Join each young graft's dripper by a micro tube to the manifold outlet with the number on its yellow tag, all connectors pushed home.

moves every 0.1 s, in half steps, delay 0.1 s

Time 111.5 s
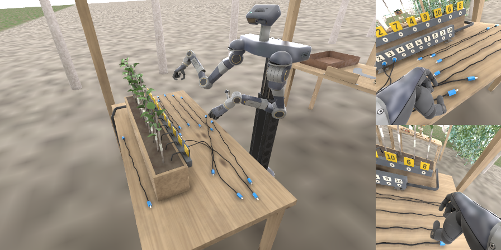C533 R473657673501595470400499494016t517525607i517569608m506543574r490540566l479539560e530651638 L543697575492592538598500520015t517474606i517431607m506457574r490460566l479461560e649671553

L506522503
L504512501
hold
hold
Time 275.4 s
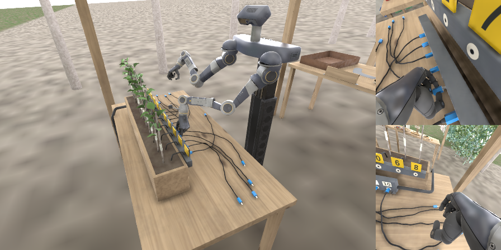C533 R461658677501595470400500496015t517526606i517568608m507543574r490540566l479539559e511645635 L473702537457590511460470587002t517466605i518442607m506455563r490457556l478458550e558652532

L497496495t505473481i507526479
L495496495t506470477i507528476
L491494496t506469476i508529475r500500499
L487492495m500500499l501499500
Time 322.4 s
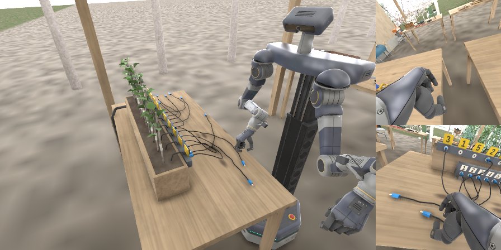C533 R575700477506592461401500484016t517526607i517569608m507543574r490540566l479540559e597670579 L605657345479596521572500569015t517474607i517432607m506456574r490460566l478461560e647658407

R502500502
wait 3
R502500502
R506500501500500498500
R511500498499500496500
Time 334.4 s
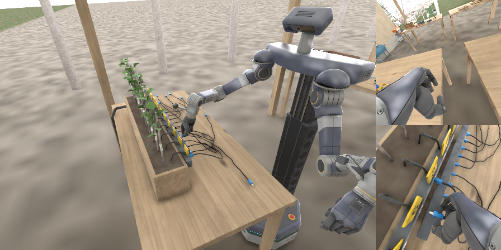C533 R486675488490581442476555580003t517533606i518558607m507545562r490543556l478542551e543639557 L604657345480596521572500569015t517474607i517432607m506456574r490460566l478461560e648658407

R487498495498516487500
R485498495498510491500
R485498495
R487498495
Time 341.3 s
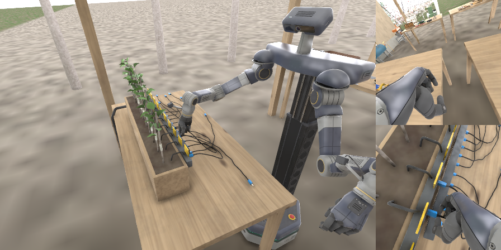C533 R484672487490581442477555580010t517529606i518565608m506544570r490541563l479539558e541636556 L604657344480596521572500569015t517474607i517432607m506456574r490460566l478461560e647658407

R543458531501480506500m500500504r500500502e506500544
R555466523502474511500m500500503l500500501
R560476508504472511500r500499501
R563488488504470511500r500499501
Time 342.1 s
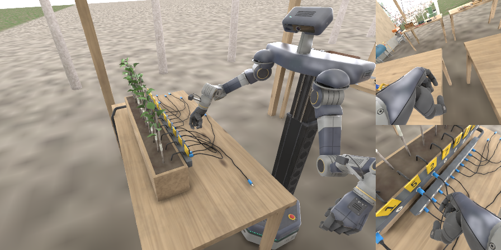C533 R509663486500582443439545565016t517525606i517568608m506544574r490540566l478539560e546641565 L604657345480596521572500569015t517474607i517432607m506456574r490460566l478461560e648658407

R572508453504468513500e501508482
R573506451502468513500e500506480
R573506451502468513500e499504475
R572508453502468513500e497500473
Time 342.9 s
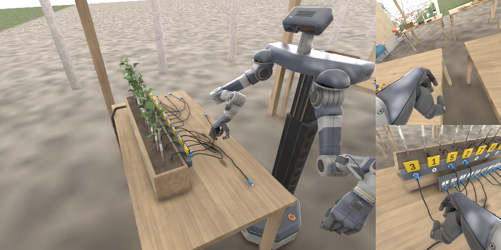C533 R541667464510586450408527527016t517525606i517568608m506544574r490540566l478539560e545642552 L605657345480596521572500569015t517474607i517432607m506456574r490460566l478461560e648658407

R572508453502468513500e497492455
R570514454501468515500e499494455
R567520458501468515500
R561530461502468513500
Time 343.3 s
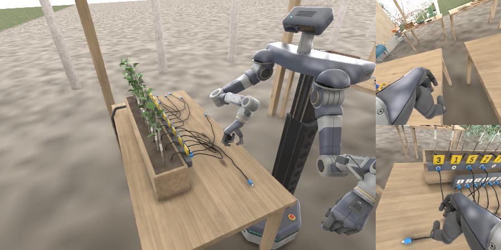C533 R559671452513588455401515501016t517525606i517568608m506544574r490540566l478539560e545640542 L605657345480596521572500569015t517474607i517432607m506456574r490460566l478461560e648658407

R554544466504468513500
R547558470504468513500e506504481
R542566473502468513500e507504487
R535568478500472510500e508510491
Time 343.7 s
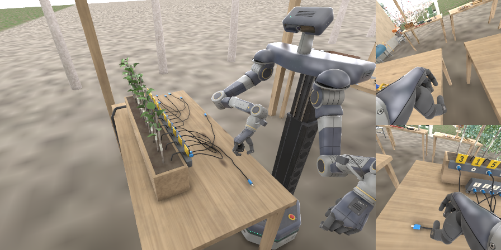C533 R568681445514591460402506480016t517525606i517568608m506544574r490540566l478539560e547642537 L605657345480596521572500569015t517474607i517432607m506456574r490460566l478461560e648658407

R529566485500476508500e510512492
R522560490501484506500e511514494
R514554492501490504500e511514496
R507540497500494502500e508510500
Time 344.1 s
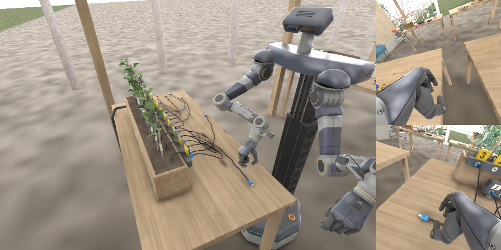C533 R574697441515592464407501464016t517525606i517568608m506544574r490540566l478539560e549645535 L604657345480596521572500569015t517474607i517432607m506456574r490460566l478461560e648658407

R502524502
hold
hold
R502498502
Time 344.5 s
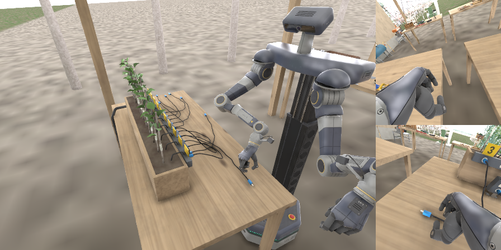C533 R574700441515592464407501463016t517525606i517568608m506544574r490540566l478539560e550645536 L604657345480596521572500569015t517474607i517432607m506456574r490460566l478461560e648658407

hold
R502502498
R500518482
R499534463500502502500
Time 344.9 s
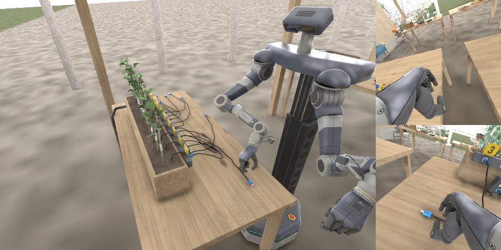C533 R574702439515592464407501463016t517525606i517568608m506544574r490540566l478539560e551646534 L604657345480596521572500569015t517474607i517432607m506456574r490460566l478461560e648658407

R499540463
R499538471e516506470
R499532484e510502480
R501526494500500500500
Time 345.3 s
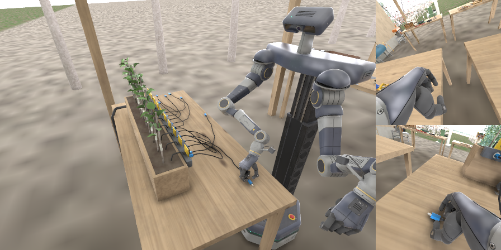C533 R574710432514592464407500464016t517525606i517568608m506544574r490540566l478539560e554648528 L605657345480596521572500569015t517474607i517432607m506456574r490460566l478461560e648658407

R502522502
R502518502
hold
hold
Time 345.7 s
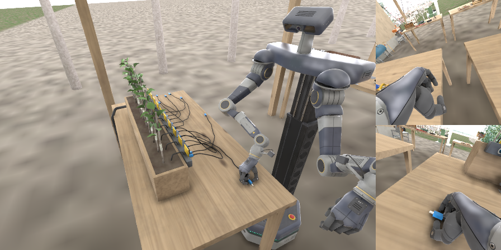C533 R574714432514592464407500464015t517526606i517568607m506544574r490540566l478539560e555649528 L605657345479596521572500569015t517474607i517432607m506456574r490460566l478461560e648658407

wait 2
Rt500503501i500496501
R502502502t500504501
Ri500495501
Rt500504500i501495500
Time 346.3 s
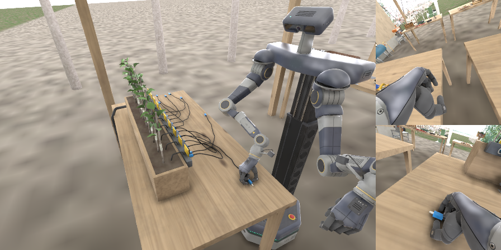C533 R574713432514592464407500464011t518528606i518565608m506544574r490540566l478539560e555649528 L604657345480596521572500569015t517474607i517432607m506456574r490460566l478461560e648658407

Ri501495500
Ri501495500
Rt499502500i500495500
R501500504t499500500i499500500
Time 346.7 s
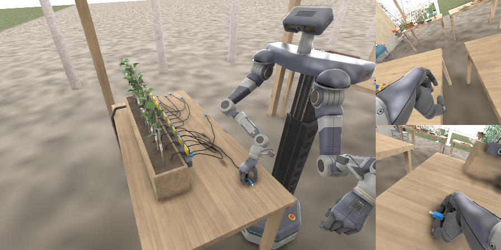C533 R574713432514592464407500464007t518530606i519560608m506544574r490540566l478539560e555649528 L605657345479596521572500569015t517474607i517432607m506456574r490460566l478461560e648658407

R501492504500502500500t500504499i500496498m500500499r500500499l501501499
R501480504500504498500t501509496i502492495m500500497r500500497l501501497
R499460504499510496500t501508496
R495442507497514493500t501506498i501495498m500500497r500500497e488488498
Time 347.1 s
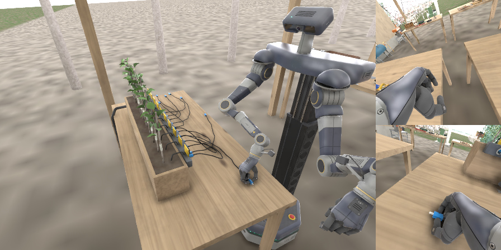C533 R574709432514592463405501468003t518532606i519558606m506544572r490540564l479540557e555649528 L604657345480596521572500569015t517474607i517432607m506456574r490460566l478461560e648658407

R488436518497518493500i500495499m500500497r500500497l501500498e484486507
R478434530498522491500m500500497l501500498e484490519
R465438544498524491500t500507496i501493497m500500497r500500497l500500498e481492535
R454444558498526491500t501508495i502492496m500500497r500500497l500500498e480494549
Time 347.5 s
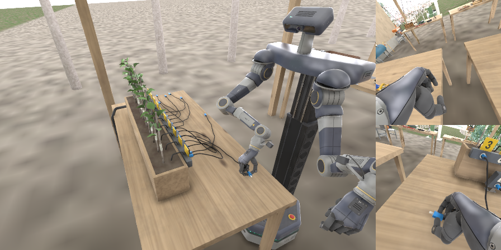C533 R570697436514590460402506481003t518533607i518558607m506544569r490540561l479540555e551646532 L605657345479596521572500569015t517474607i517432607m506456574r490460566l478461560e648658407

R446448567496524489500t501509494i502490495m500500497l500500498e482496562
R442448570496524489500t501511494i502489495m500500497r500501497l500501498e483496568
R441450572498524491500t501512494i502488494m500500497l500501498e487494567
R441452574498524491500m500501498e491492566
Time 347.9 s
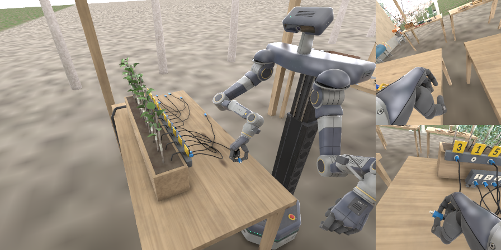C533 R556684453512588454401514502003t519533606i520558607m506544565r490541558l479540552e548645547 L604657345479596521572500569015t517474607i517432607m506456574r490460566l478461560e648658407

R441454574498524489500t500512493m500501498r499501499l500501499e495492566
R439456574498524489500t501512493l500501499e498492565
R438466576498524491500t502510494i498491495e504494566
R436476577498524491500t502506496i497494497r500501499e511496567
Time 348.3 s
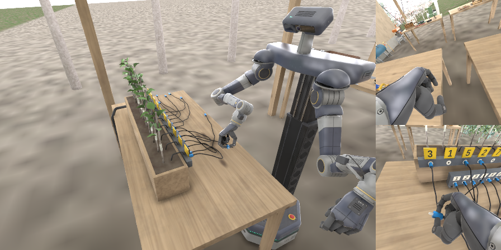C533 R544675466510587451404521517002t517534606i523557607m506545563r490542557l478541551e547644563 L605657345479596521572500569015t517474607i517432607m506456574r490460566l478461560e648659407

R436486579498524489500t502504497i497495498e519498569
R435494581498524489500t501504497r500501499e524500568
R433500583498524491500i500495498e526502564
R431502582498526491500e527500558
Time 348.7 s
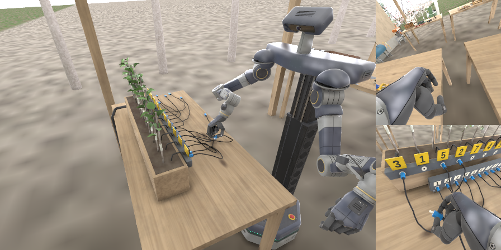C533 R529673484507585448410529534003t519533606i518558608m506545563r490543556l478542551e553644578 L604657345479596521572500569015t517474607i517432607m506456574r490460566l478461560e648658407

R433502583498526489500e527498550
R433500583498524491500e524496543
R433500583498524491500e521496537
R433500583498524491500e519494530
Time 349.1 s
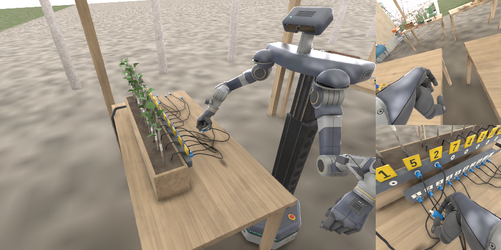C533 R514673501503583445421536549003t519533606i518559608m506545563r490543556l478542551e559644589 L604657345480596521572500569015t517474607i517432607m506456574r490460566l478461560e648659407

R433502581498524491500e513490525
R433502581498524491500e508488520
R433500581498526489500e503488515
R433500583498526489500e498486512
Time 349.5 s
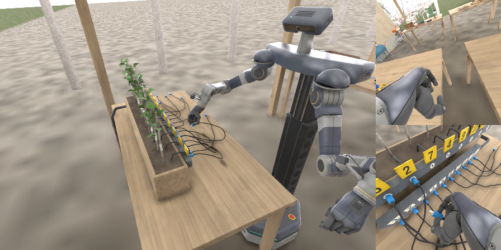C533 R497674521498582443436543564003t519533606i518559608m506545563r490543556l478542551e561641594 L604657345480596521572500569015t517474607i517432607m506456574r490460566l478461560e648658407

R433500581498524491500e494484509
R433500581498524491500e489482506
R435500581498524491500e484478501
R436500577500524492500e482476499
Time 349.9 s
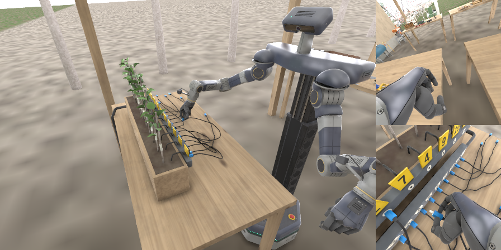C533 R483674537495581442451548572003t519533606i518559608m506545563r490543556l478542551e559638595 L604657345480596521572500569015t517474607i517432607m506456574r490460566l478461560e648658407

R436502567499522494500t498504498i501494497e473474491
R439504553499518494500e469474482
R443504532499514496500t499505497e466476475
R450504515498510498500t500506496i502492496
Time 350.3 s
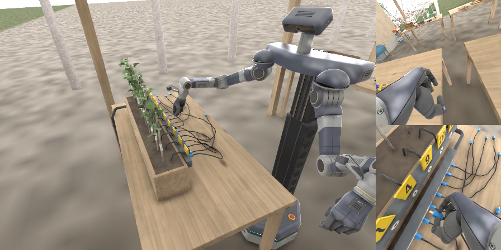C533 R469675550491581442465552578003t518533606i518558608m506545563r490543556l478542551e553632592 L604657345480596521572500569015t517474607i517432607m506456574r490460566l478461560e648658407

R465504503t501508495i502491495
R480502498t500504497i501494497
R493500497
hold
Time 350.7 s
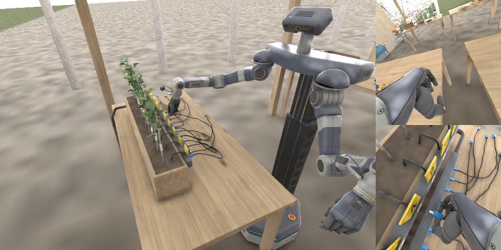C533 R462676550490581442468553579003t518533606i518558608m506545563r490543556l478542551e549630588 L604657345480596521572500569015t517474607i517432607m506456574r490460566l478461560e648658407

hold
hold
hold
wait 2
R504500499
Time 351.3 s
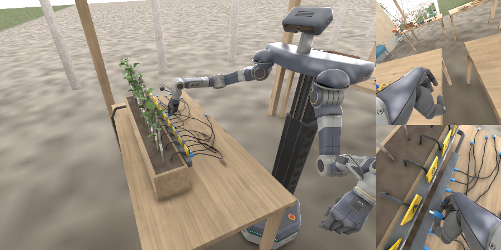C533 R462676550489581442468552579003t518533606i518558608m506545563r490543556l478542551e549630588 L604657345480596521572500569015t517474607i517432607m506456574r490460566l478461560e648658407

hold
hold
hold
R486496497503488507500
R473496495504478513500
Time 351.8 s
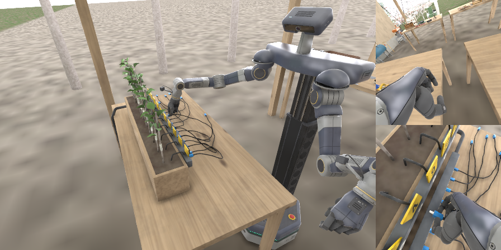C533 R461676550490581442464551578003t518533606i518558608m506545563r490543556l478542551e549630588 L604657345480596521572500569015t517474607i517432607m506456574r490460566l478461560e648658407

R473496493502484509500
R481498492499494504500
R487498493
R491498496
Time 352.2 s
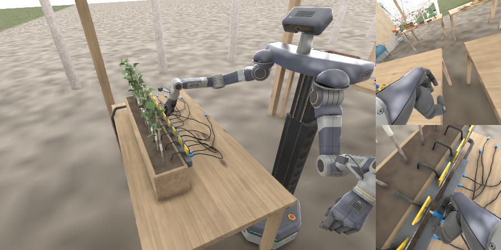C533 R456676548491581442456549575003t518533606i518558608m506545563r490543556l478542551e547629585 L604657345480596521572500569015t517474607i517432607m506456574r490460566l478461560e648658407

R491498496
R491498494t499505497i501493497
Rt501507496i502492496
Rt502508495i502490495
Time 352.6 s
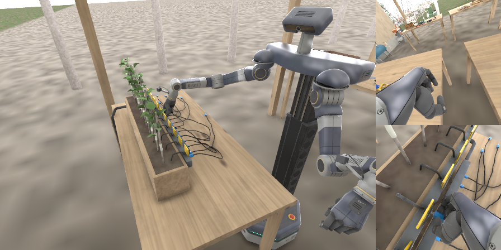C533 R454675548491581442456549575003t516534606i518558608m506545563r490543556l478542551e545628583 L605657345479596521572500569015t517474607i517432607m506456574r490460566l478461560e648658407

Rt502509495i502489494
Rt502510495i502488494
Rt503511494i503488493
hold
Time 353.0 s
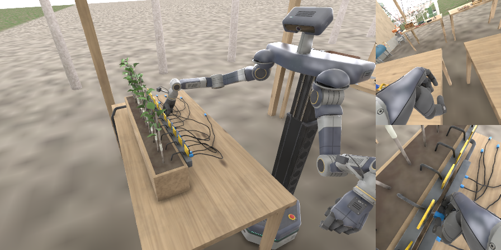C533 R454676548491581442456549575002t516534606i520558608m506545563r490543556l478542551e545628583 L604657345480596521572500569015t517474607i517432607m506456574r490460566l478461560e647658407

hold
hold
Rt504514492i496485490m500500501
R498490489t506523484i498477482r500500501l500500501
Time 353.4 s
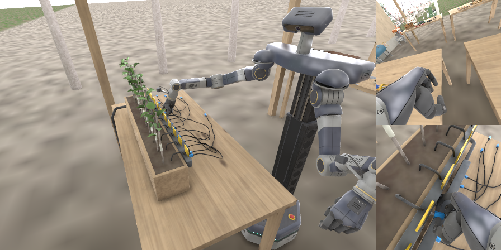C533 R454676548491581442457549576002t516535605i526558608m506545563r490543556l478542551e545628583 L604657345480596521572500569015t517474607i517432607m506456574r490460566l478461560e648658407

R497490485t507529478i500472475
R492490486t508529478i505471474
R491490486t508530478i507469474m500500499r500501499
R491492486t508529478l501500499
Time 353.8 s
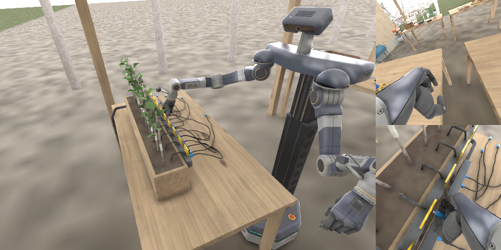C533 R454675547491581442457549575000t515537604i519559608m506545564r490543557l478542552e544627582 L605657345479596521572500569015t517474607i517432607m506456574r490460566l478461560e648658407

R490492488
hold
hold
hold
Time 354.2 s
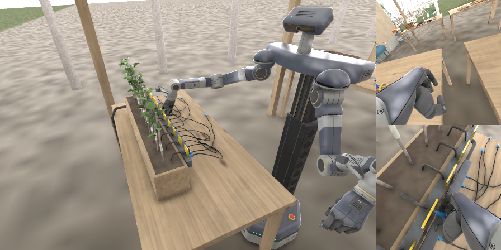C533 R453675546491581442457549576000t514538604i518560608m506545563r490543556l478542551e544627581 L605657345479596521572500569015t517474607i517432607m506456574r490460566l478461560e647658407

hold
R495496495t507522485i506473481
R498498500t503508496i502489495
R500498500t500499500i500500501
R500498498500500500500t500498500i500502500
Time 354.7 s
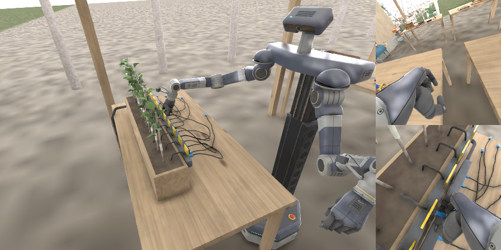C533 R453675547491581442456549575001t514536604i518560608m506545563r490543556l478542551e545628582 L604657345480596521572500569015t517474607i517432607m506456574r490460566l478461560e647658407

R508498502501506494500t500497501i500503500
R517500507500512490500t500496500i500503499
R522500510498516489500t501494502i499503499m500499505r500498504l500499504e499492506
R524498513498516489500t502495501m500498507r500499503l500499503
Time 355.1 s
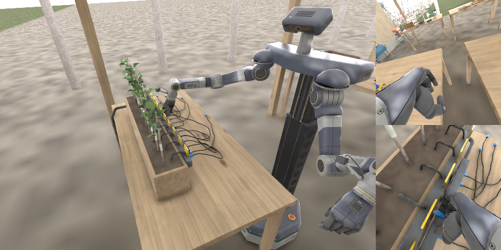C533 R456676547491581442466552578008t514532605i518564608m506544563r490543556l478541551e545627583 L604657345480596521572500569015t517474607i517432607m506456574r490460566l478461560e648658407

R524496513498516487500t503497501i500501500m500499509r500498507l501498506
R522498510498514487500m500500506r500499504l500500503
R513498507499508494500m500501504r500500504l500500503
Rm500500503r500500502l500500502
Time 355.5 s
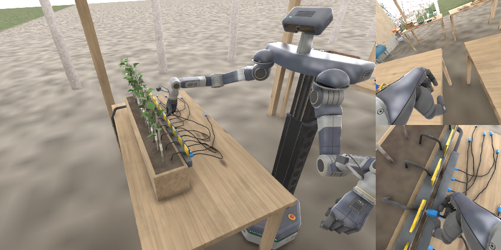C533 R459675550491581442477555581011t517529606i518566608m506543572r490541562l478540556e545626584 L605657345479596521572500569015t517474607i517432607m506456574r490460566l478461560e648658407

Rm500500502r500500502
Rr500500502
Rt500504501i500496500r500499502l501499502
Ri500495500
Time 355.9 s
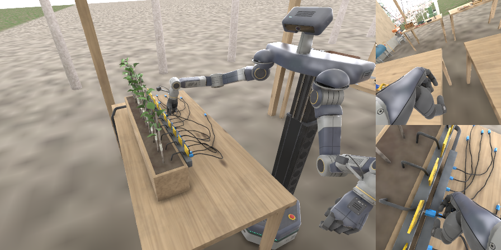C533 R460675550491581442477555581008t517530606i518564608m506543574r490541565l479539559e545626584 L604657345480596521572500569015t517474607i517432607m506456574r490460566l478461560e648658407

Rt500504500i500495500
Ri500495500
R502500502t500502500i500495500
hold
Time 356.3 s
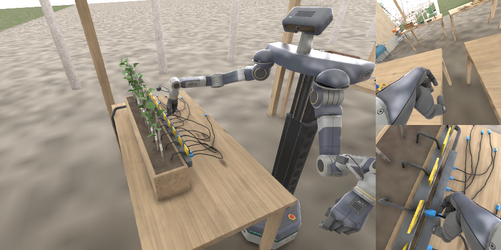C533 R459675550491581442477555581002t517534606i518559608m506543574r490540566l479539560e545626584 L604657345480596521572500569015t517474607i517432607m506456574r490460566l478461560e648658407

Rt500502500i500498500
Rt500503500
Rt501500499i501498499
Rt501506496i502492495m500500498r500500498l500501498
R502498500t500501499i500498499m499500500r499500500l500500499
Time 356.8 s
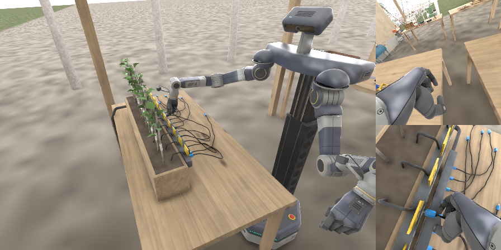C533 R459675550491581442477555581000t518536606i519555607m506543574r490540566l479539559e545626584 L604657345480596521572500569015t517474607i517432607m506456574r490460566l478461560e648658407

R500498500t500505498i500495498m500500498r500500498l500500498
R496498499t501509496i501492496m500500497r500500497l500500497
R493496497t501508496i501493496l501500497
R489494494t501506497i501494497m500500497r500500497
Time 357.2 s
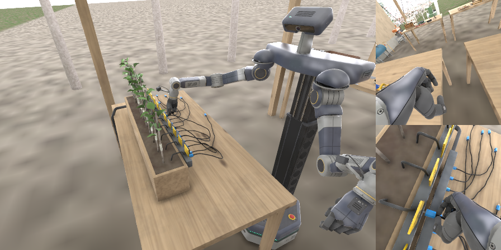C533 R459675550491581442477555581000t516537606i519554607m506543571r490540563l479539557e544626583 L605657345479596521572500569015t517474607i517432607m506456574r490460566l478461560e648658407

R485490491t502505498i501496498m500500497r500500497l501501498
R484488489t502503499m500500497l500501498
R480488486i500497499m500500497r500501497
R477490481t502502499i501497499m500501498r500501499l500501499
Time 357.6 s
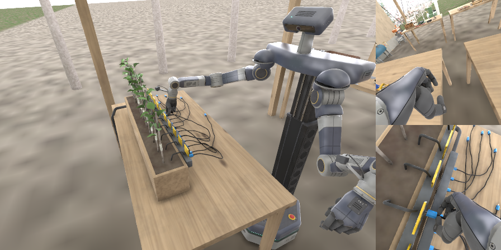C533 R458674549491582443478555581000t516537606i519555608m506543567r490540560l479540554e543624580 L605657345479596521572500569015t517474607i517432607m506456574r490460566l478461560e647658407

R477492481t502501499m500501500
R483494484t501500500m500500502r500501501l500500501
R482492486i500497499r500500502l500499502
R480492486t501499501m500499503r500500503l500499503
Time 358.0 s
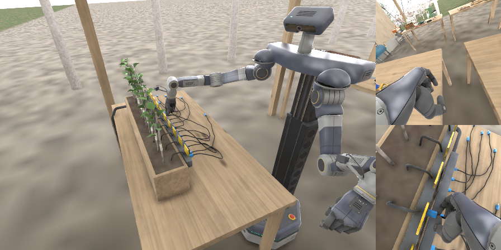C533 R457674548491582443479555581000t516539605i518557609m506544568r490541560l479541554e542623579 L605657345479596521572500569015t517474607i517432607m506456574r490460566l478461560e647658407

hold
Rm500500502
Ri501496498m500500502r500500501
Rl501500501
R482494486r500500501 L493502505
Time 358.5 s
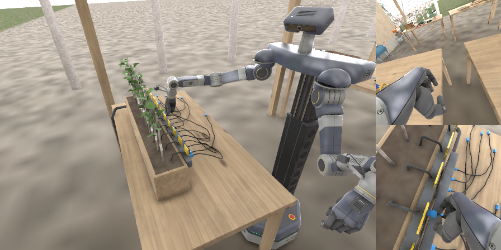C533 R457673548491582443479555581000t516539605i518558609m507543571r490541563l479540557e541623578 L605656346479596521572501569015t517474607i517432607m506456574r490460566l478461560e647658407

R491496494t501495502i500500499m500500501r500500501 L484502531500502500500
R502496502t501490502i499506499m500500502r499500502l500500502 L476502563502506500500
R506486511t501487502i499510499 L471502586502508500500
R508474522500496500500i499510499m500500502r500500502 L471500596502508500500
